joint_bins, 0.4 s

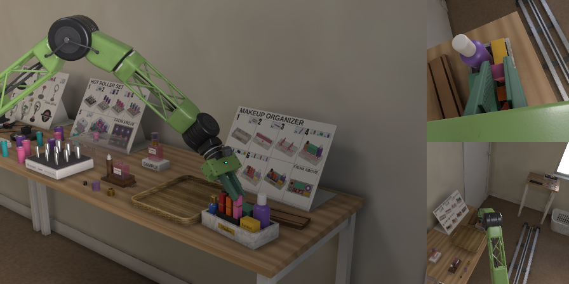R joints -1 49 84 107 -30 102, 1110 -94 123, 54 -47 -70, -65 -76 0, 18. Torso joints 552. Base. Camera 1181 -1486 745, -10 95 -31, 99 11 0

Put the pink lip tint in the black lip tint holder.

128 130 129 124 129 133 0 128 128 128 128
